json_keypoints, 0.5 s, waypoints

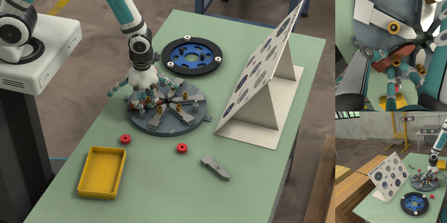R 423 107 852, 0 0 -100, 45 -89 0, 36, tips 0 -25 147, 112 -36 129, 15 22 147, -16 22 146, -112 -36 129. Base. Camera 963 -1196 2108, -24 69 -68, 95 31 -2
{"arm": {"points": [423.4, 107.2, 972.3, 410.7, 132.2, 852.3, 435.9, 82.0, 852.3], "thumb": [0.0, -24.7, 146.9], "index": [112.1, -36.2, 129.2], "middle": [15.5, 21.7, 146.9], "ring": [-15.8, 21.7, 146.4], "little": [-112.1, -36.0, 129.2]}, "base": [0.0, 0.0, 0.000]}

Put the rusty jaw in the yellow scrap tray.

{"arm": {"points": [422.8, 107.1, 962.9, 411.4, 130.5, 842.8, 434.9, 83.7, 842.9], "thumb": [0.0, -19.2, 146.9], "index": [112.0, -36.2, 129.3], "middle": [13.0, 18.1, 147.4], "ring": [-13.2, 18.2, 146.9], "little": [-112.0, -35.9, 129.3]}, "base": [-0.1, 0.0, 0.000]}
